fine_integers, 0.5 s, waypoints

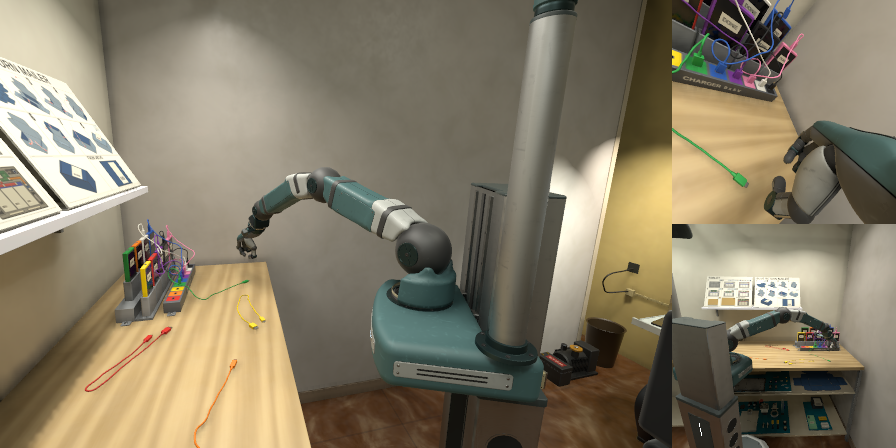R 666 -481 98, -6 -9 -99, 86 -51 0, 12, tips 17 28 106, 17 66 107, 6 43 74. Base. Camera 140 686 501, 15 -97 -20, -99 -16 3
66614,-48120,9820,26804,15250,-1487,1211,1747,2775,10632,1732,6647,10747,595,4323,7440,0,0,0

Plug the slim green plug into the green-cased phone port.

65351,-46687,2407,26495,15274,-1431,1190,1753,2742,10680,1700,6644,10735,591,4328,7456,4,0,0
